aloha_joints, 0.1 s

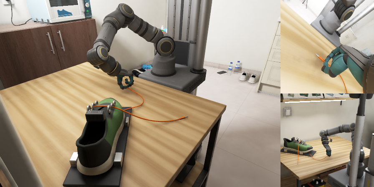R joints 46 50 62 95 -19 96 -140, 378 14 816, -6 3 -100, -96 28 7, 0, tips 15 32 90, 16 43 92, 6 38 52. Torso joints 424. Base. Camera 893 537 1193, -66 -57 -48, -64 77 -4
[0.806, 0.867, 1.087, 1.658, -0.335, 1.675, -2.435, 0.00, 0.015, 0.032, 0.090, 0.016, 0.043, 0.092, 0.006, 0.038, 0.052, 0.424, 0.000, 0.000, 0.000]

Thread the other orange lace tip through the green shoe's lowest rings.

[0.816, 0.886, 1.061, 1.570, -0.218, 1.581, -2.278, 0.00, 0.016, 0.041, 0.086, 0.018, 0.034, 0.086, 0.006, 0.038, 0.051, 0.424, 0.000, 0.000, 0.000]
